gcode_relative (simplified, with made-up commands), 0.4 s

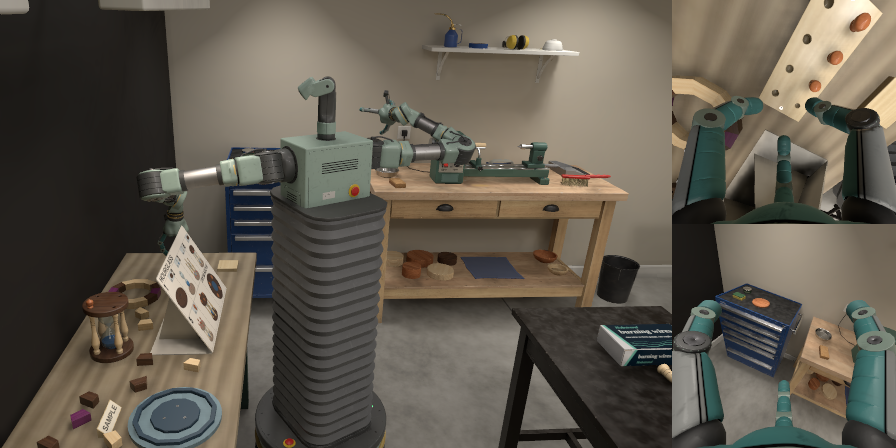R 385 -514 587, 96 -19 -19, -24 -92 -29, 142, tips 0 -82 147, 71 41 147, -71 41 147. L 418 423 111, 10 2 -99, 53 -85 4, 56, tips 0 36 147, 31 -18 146, -31 -18 146. Base. Camera -1510 1016 1014, 76 -53 -37, -56 -83 4

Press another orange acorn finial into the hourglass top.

T1 G91 G1 X0.2 Y-0.8 Z-0.4
T2 G91 G1 X18.4 Y-37.1 Z-33.9 A-0.6 B4.0 C-0.2 S55.7
